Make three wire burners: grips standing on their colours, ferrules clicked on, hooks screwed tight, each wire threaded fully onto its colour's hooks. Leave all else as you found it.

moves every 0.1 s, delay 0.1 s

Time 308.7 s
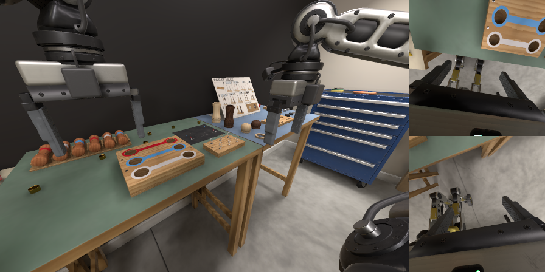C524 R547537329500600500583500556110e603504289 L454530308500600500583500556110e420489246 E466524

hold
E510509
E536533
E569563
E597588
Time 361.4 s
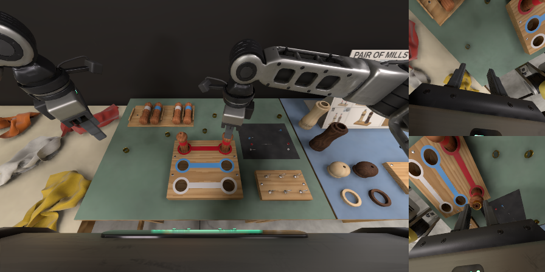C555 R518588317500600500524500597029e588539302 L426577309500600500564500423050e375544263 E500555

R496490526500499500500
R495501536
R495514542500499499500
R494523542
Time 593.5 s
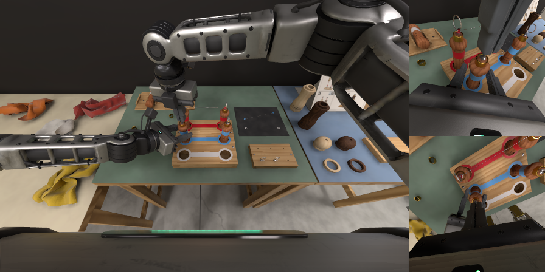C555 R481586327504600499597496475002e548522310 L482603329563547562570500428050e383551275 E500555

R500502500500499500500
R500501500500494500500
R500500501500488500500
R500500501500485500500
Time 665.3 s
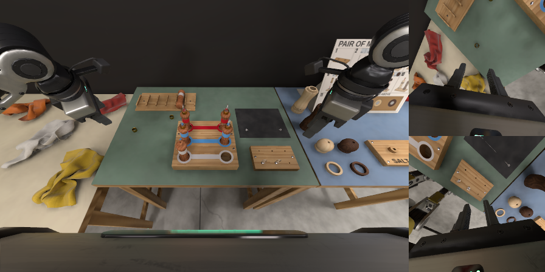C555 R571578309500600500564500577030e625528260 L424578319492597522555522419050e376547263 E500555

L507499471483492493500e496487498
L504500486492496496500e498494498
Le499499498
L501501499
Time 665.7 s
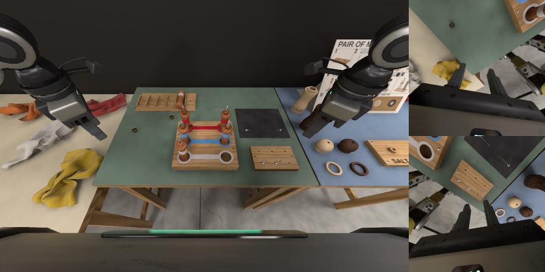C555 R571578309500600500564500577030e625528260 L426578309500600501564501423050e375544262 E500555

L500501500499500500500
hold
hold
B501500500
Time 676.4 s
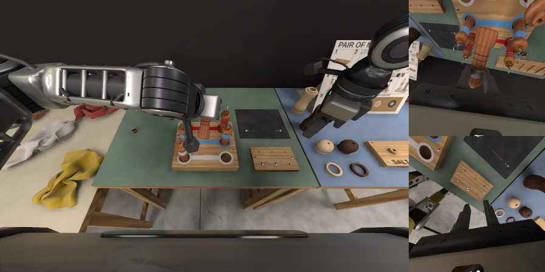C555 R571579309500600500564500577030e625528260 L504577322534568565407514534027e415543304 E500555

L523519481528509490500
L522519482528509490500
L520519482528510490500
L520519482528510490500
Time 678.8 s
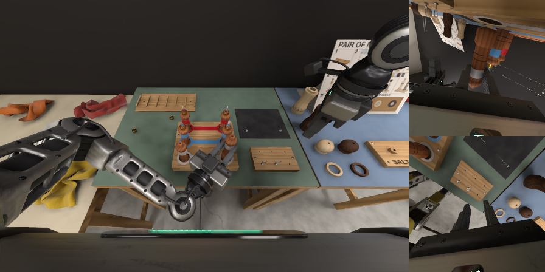C555 R571578309500600500564500577030e625528260 L519594308562500579421500562027e425570296 E500555

L501516500e504504498
L501516500
L500513500
L500510499
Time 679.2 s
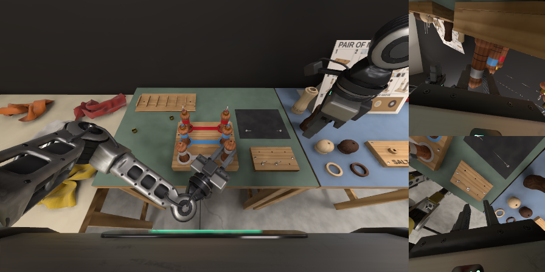C555 R571578309500600500564500577030e625528260 L520600308562500578422500562027e426572295 E500555

L500506500500500500523
hold
hold
hold
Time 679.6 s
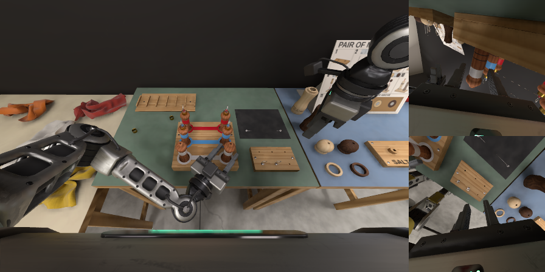C555 R571578309500600500564500577030e625528260 L520602308563500578422500563050e427572295 E500555

hold
hold
hold
hold
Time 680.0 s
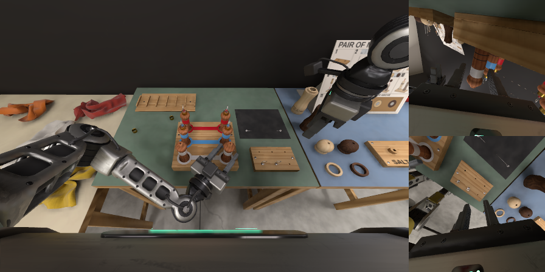C555 R571578309500600500564500577030e625528260 L520602308562500578422500562050e427572295 E500555

hold
hold
L500495500
L500489500
L499478500500499501500
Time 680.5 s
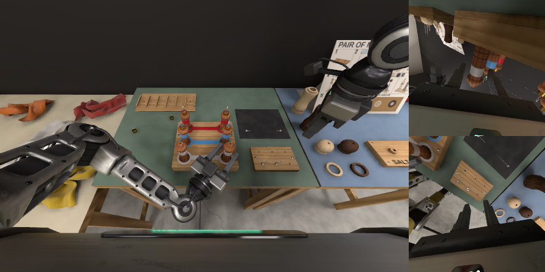C555 R571578309500600500564500577030e625528260 L520600308562500578422500562050e426572295 E500555

L498469501500498501492e497487508
L496463508497496500500e495483510
L493463517494494499500e493482509
L488468529491490499500e491481508
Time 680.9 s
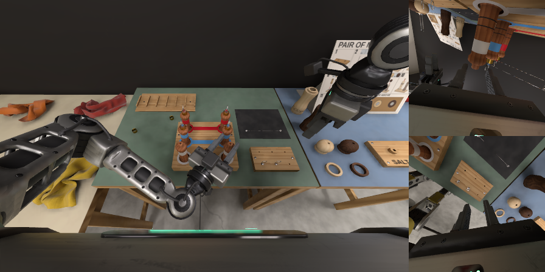C555 R571578309500600500564500577030e625528260 L518587310559503581419502559042e425567298 E500555

L484474538488486499500
L480482544486482497500
L476488546485480496500
L471492546485479494500
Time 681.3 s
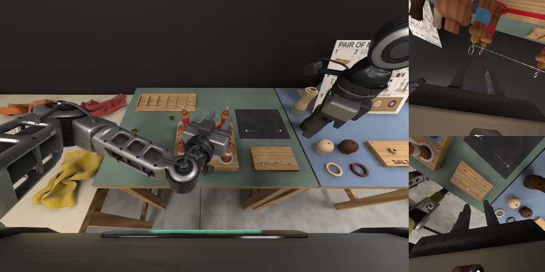C555 R571578309500600500564500577030e625528260 L510576329537519591407515535042e420559301 E500555

L468494544484477493500
L464499542484475491500
L462502540485473489500
L458506537485471487500e500500500
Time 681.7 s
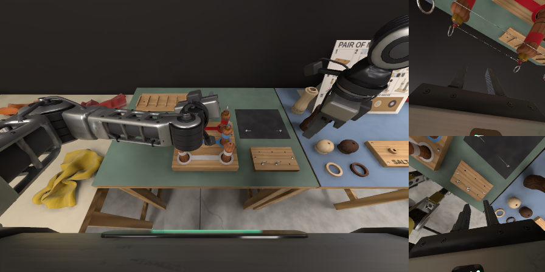C555 R571578309500600500564500577030e625528260 L494575348507538592405532494042e419559300 E500555

L457509532484469485500
L456513527485466483500
L457517522486464482500
L460521517487464481500
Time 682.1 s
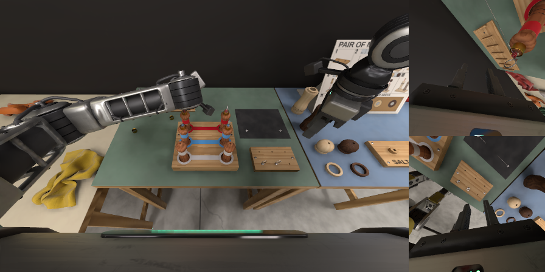C555 R571578309500600500564500577030e625528260 L476581360477560576431545443042e420561300 E500555

L464524512487464479500
L470527507488463479500
L475528504489463479500
L481529501490463478500
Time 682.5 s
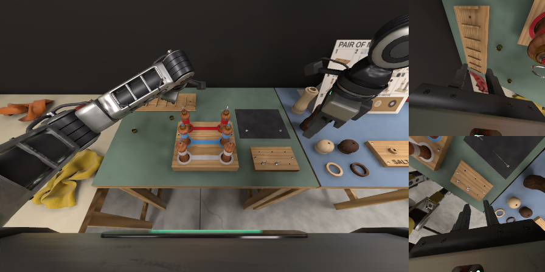C555 R571578309500600500564500577030e625528260 L462592364465581546487545412042e424566299 E500555

L485530499490463478500
L491529498490464478500
L497528498490464478500
L502526498491466479500
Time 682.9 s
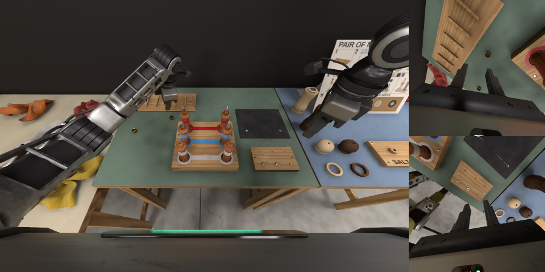C555 R571578309500600500564500577030e625528260 L458604363478596515549524416042e430570297 E500555

L504523499491469480500
L504518500493477485500
L503511500496485490500
L502505500498493495500
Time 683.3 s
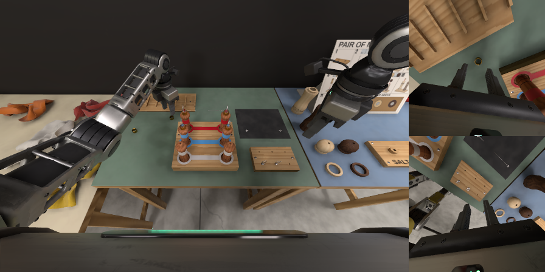C555 R571578309500600500564500577030e625528260 L460612363497600501577503436042e434571297 E500555

hold
hold
hold
hold
L500507501501500500500
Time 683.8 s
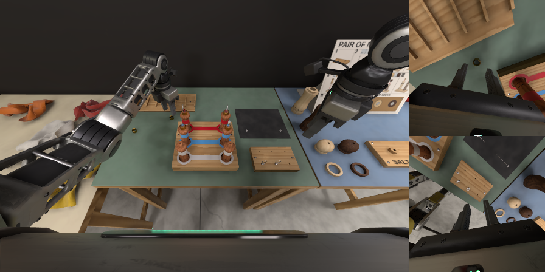C555 R571578309500600500564500577030e625528260 L460613363500600500579500439042e434572297 E500555

L500515502
L501522501
L501523501
L500519501
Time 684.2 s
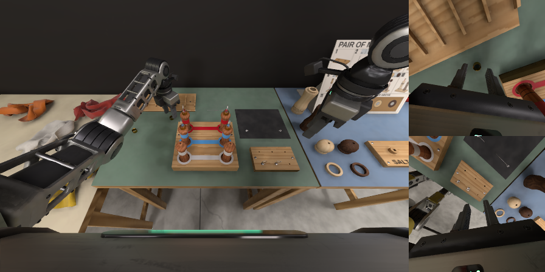C555 R571578309500600500564500577030e625528260 L460621363500600500579500439042e435573296 E500555

L500512501
L500506500
hold
hold
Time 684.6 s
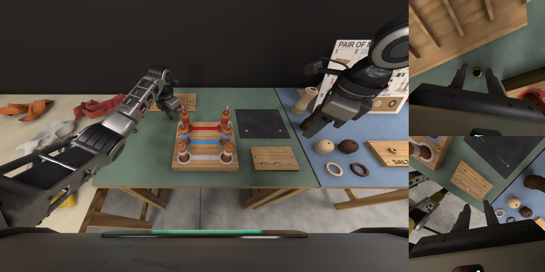C555 R571578309500600500564500577030e625528260 L460624363500600500579500439042e436574296 E500555

L500499500500500500460
L500499500500500500460
L500500500500500500461
hold
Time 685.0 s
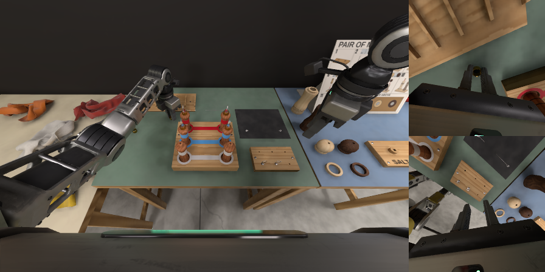C555 R571578309500600500564500577030e625528260 L460624363500600500579500439019e436574296 E500555

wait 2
L500495500
L502488500
L508478500501502499500
L515470499501503498500
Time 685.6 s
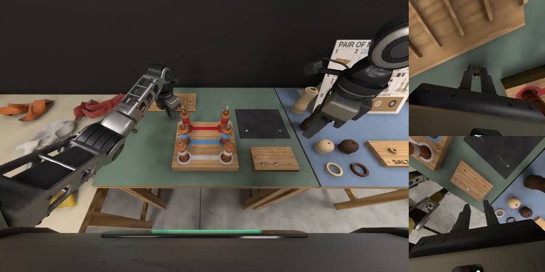C555 R571578309500600500564500577030e625528260 L461621363500600501579500439019e436573296 E500555

L523465499502505498500
L530463498503506497500
L536463496503507497500
L537464493503508497500
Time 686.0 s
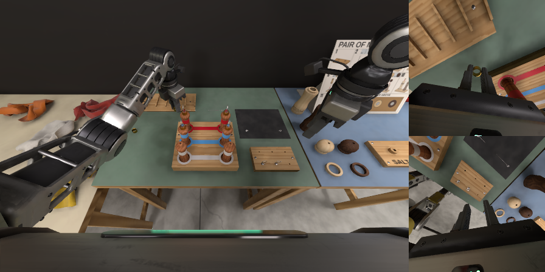C555 R571578309500600500564500577030e625528260 L472605363504600504574500433019e440570299 E500555

L539466489503509497500
L540469486502510497500
L540471483502510497500e512490506
L538471480502511497500e504485508
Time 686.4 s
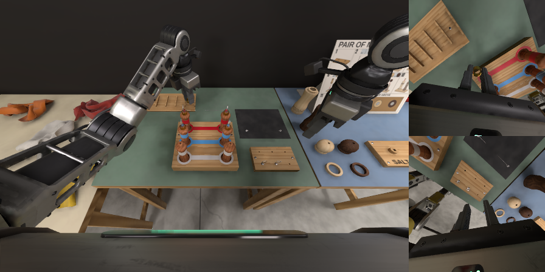C555 R571578309500600500564500577030e625528260 L486593359508599507566500425019e445568300 E500555

L536472476501511498500e501482509
L535475472500511499500e501480510
L534482467500512500500e500481509
L532488463500514500500e500482508
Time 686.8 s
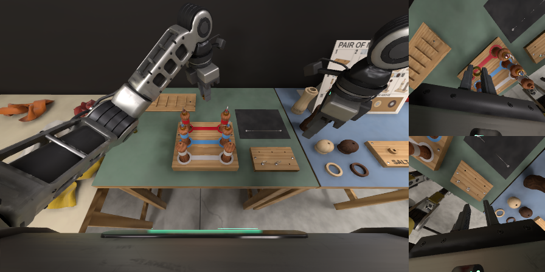C555 R571578309500600500564500577030e625528260 L504580347512599508551501414019e447559305 E500555

L529493459499514501500e500483507
L525497456498514502500e501481507
L520501453498515504500e501479507
L515506452498515505500e502480506
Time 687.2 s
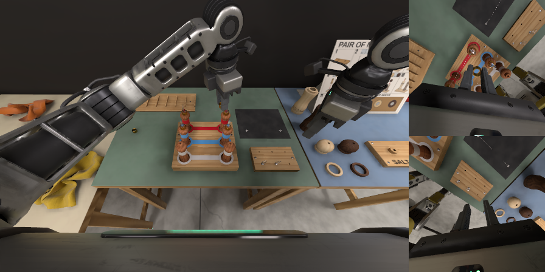C555 R571578309500600500564500577030e625528260 L516578329510599505532502405019e447551308 E500555

L510512455497513506500e502481505
L505515460497511506500e502479505
L502514469498508505500e500481504
L500511480498506503500e502488502
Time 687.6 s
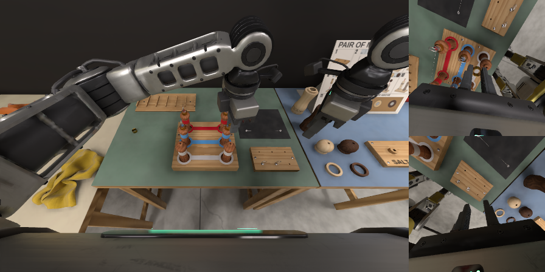C555 R571578309500600500564500577030e625528260 L519582311502600502513501401019e448543310 E500555

L500506491e500493501
L500502497
hold
hold
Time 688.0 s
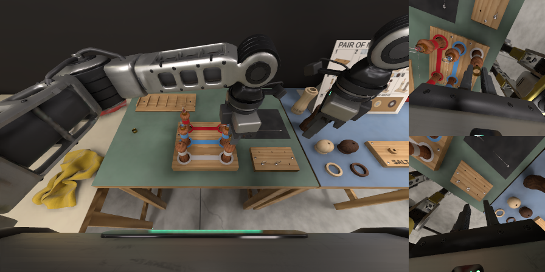C555 R571578309500600500564500577030e625528260 L519585307500600500510500400019e448541310 E500555

hold
L500504500
L500509500
L499513500
L499515500
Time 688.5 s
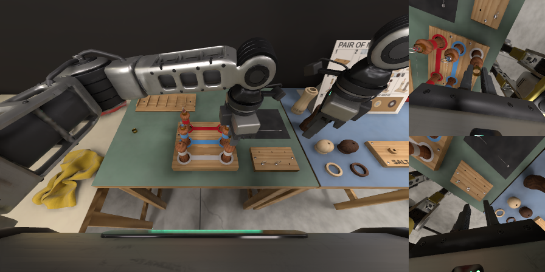C555 R571578309500600500564500577030e625528260 L519587307500600500510500400019e448543310 E500555

L500514500
L500511500
L500508500
L500506500
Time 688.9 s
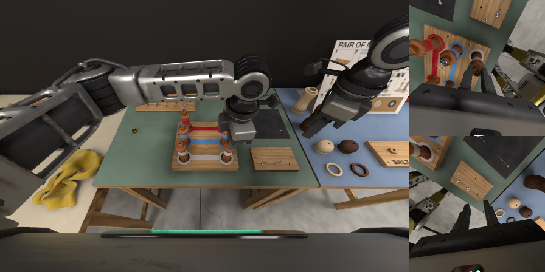C555 R571578309500600500564500577030e625528260 L519592307500600500510500400019e447545309 E500555

hold
hold
L500502500500500501510
L500502500500500501508
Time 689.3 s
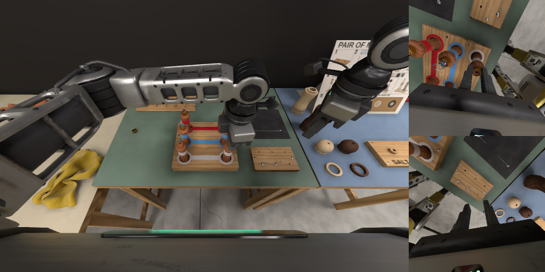C555 R571578309500600500564500577030e625528260 L519593307500600500510500400022e447546309 E500555

hold
hold
L500495500
L499486500
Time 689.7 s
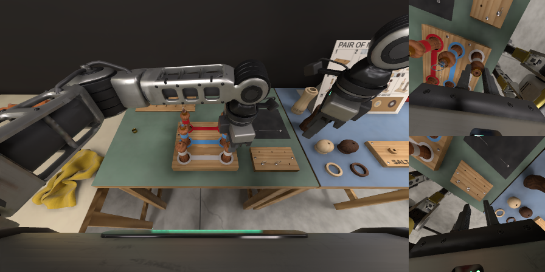C555 R571578309500600500564500577030e625528260 L519594307499600500510500400027e448545309 E500555

L499485500
L499492500
L499499500500500500485
L500502500
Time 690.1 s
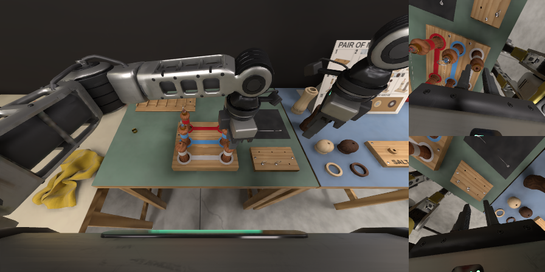C555 R571578309500600500564500577030e625528260 L519589307500600500510500400027e447544309 E500555

L500505500
L500509500
L500511500
L500513500
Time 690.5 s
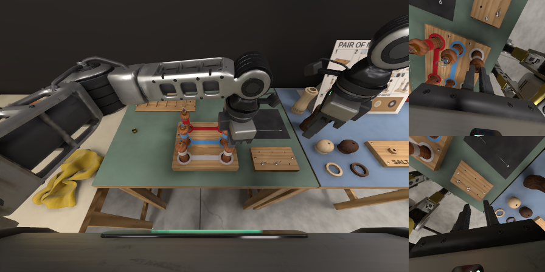C555 R571578309500600500564500577030e625528260 L519591307500600500510500400012e447544309 E500555

L500516500
L500518500
L499519500
L499519500
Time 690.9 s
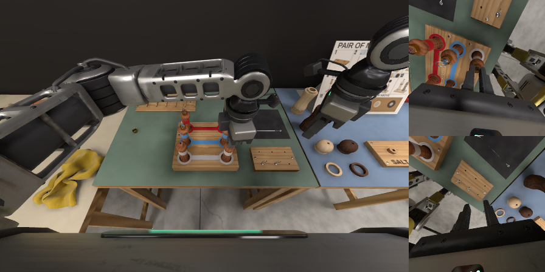C555 R571579309500600500564500577030e625529261 L519591307500600501510501400012e448545310 E500555

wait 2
L500508500
L500499500499500501516
L500497500
hold
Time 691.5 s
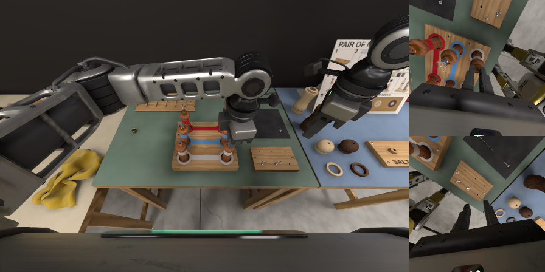C555 R571578308500600500564500577030e625528260 L519590307499600500510500400012e447544309 E500555

hold
hold
hold
hold
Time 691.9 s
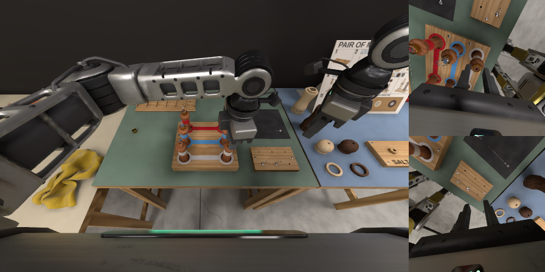C555 R571578309500600500564500577030e625528260 L519590307499600500510500400028e448544309 E500555

L500505500
L500509500
L500509500
L500505501
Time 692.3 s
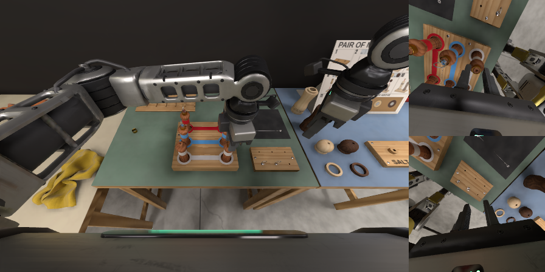C555 R571578309500600500564500577030e625528260 L519593307499600500510500400028e447546309 E500555

hold
hold
L500500499500500500472
hold
hold
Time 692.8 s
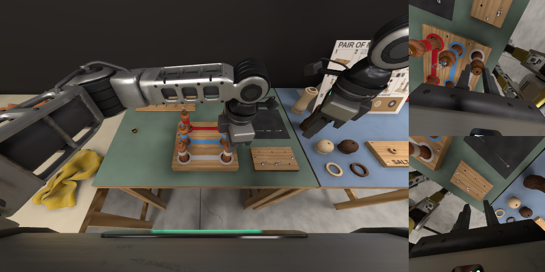C555 R571578309500600500564500577030e625528260 L519593307499600500510500400019e447546309 E500555

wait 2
L500498500
L500495500
hold
L500498500
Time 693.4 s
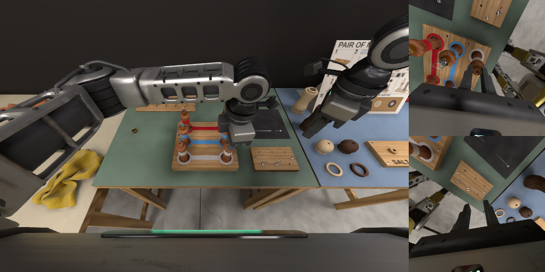C555 R571578309500600500564500577030e625528260 L519592307499600500510500400019e447545309 E500555

hold
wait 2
L500503500500500499500
L500505500
hold
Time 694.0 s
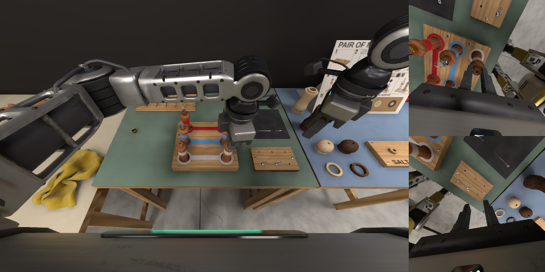C555 R571578309500600500564500577030e625528260 L519593307500600500510500400019e447546309 E500555

L500501500500499500510
hold
L500500500500500500500
hold
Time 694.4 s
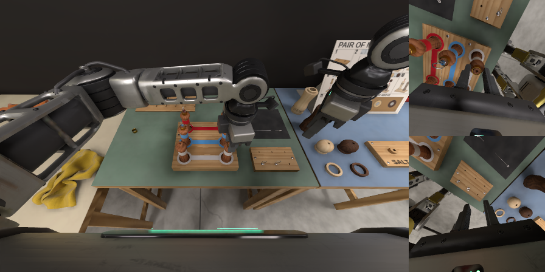C555 R571578309500600500564500577030e625528260 L519593307500600500510500401029e447546309 E500555

hold
hold
hold
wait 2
L500494500
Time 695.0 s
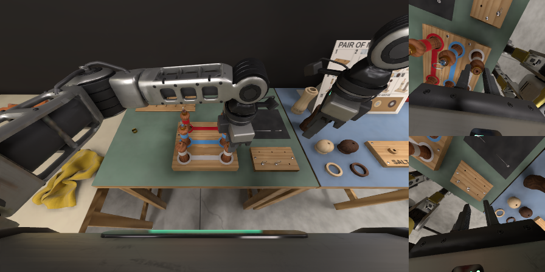C555 R571578309500600500564500577030e625528260 L519593307500600500510500401029e447546309 E500555

L498487501500500500513
L491479503500497500500
L482476507499494500500e483486503
L469479512499490500500e469477503
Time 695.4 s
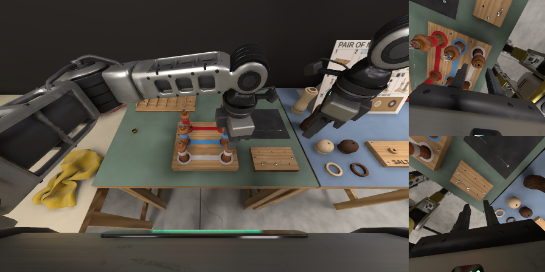C555 R571578309500600500564500577030e625528260 L515585308500600500514500401042e443542310 E500555

L457485517500486500500e458479500
L451490518500483500500
L449492519500482500500
L448494520500483501500
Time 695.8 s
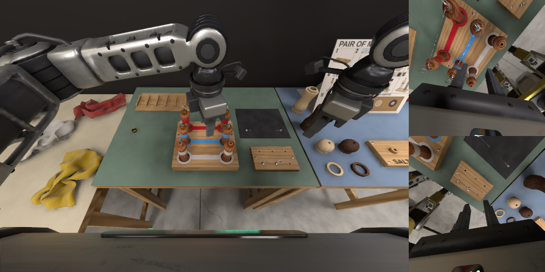C555 R571578309500600500564500577030e625528260 L495579316501600500537500407042e424536308 E500555

L448496520499483501500
L449500519499483500500
L450505519500483500500
L451513518500483501500
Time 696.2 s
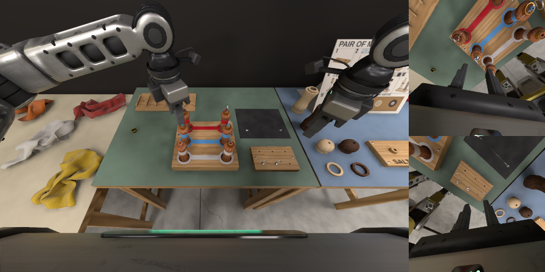C555 R571578309500600500564500577030e625528260 L473579324501600500559499419042e406536300 E500555

L453521518500484501500e469505478
L456527517500485500500e474506479
L457530517500485500500
L457531516500485501500
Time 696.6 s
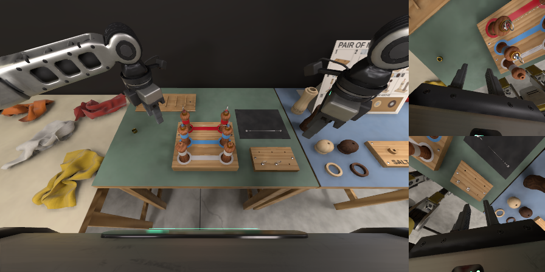C555 R571578309500600500564500577030e625528260 L454590332501600499576499435042e394540291 E500555

L456531516501486501500
L456531517501486500500
L457531517500485500500
L459530516500486500500
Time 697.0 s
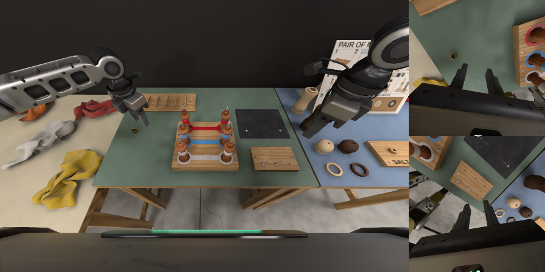C555 R571578309500600500564500577030e625528260 L435604339501600500589499454042e388544284 E500555

L462527514500487501500
L471520511500490501500
L481513507501494500500
L491506503501497500500
